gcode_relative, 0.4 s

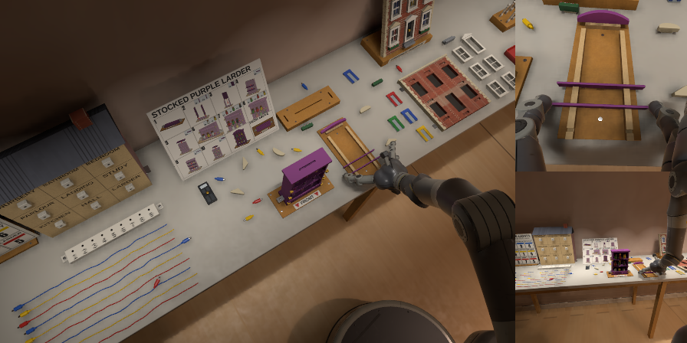R 680 -326 35, 68 -15 -72, -21 -98 1, 141, tips 0 -84 176, 30 121 160, 0 81 179, -30 121 161. Base. Camera 545 342 1300, 28 -26 -92, -68 -74 0

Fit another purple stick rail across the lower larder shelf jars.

G91 G1 X0.0 Y0.0 Z0.0 A0.0 B0.0 C0.0 S139.4
M100 (thumb) 0.0 6.3 -1.4
M100 (middle) 0.0 -5.5 -2.2
M100 (ring) 0.0 1.5 -0.6
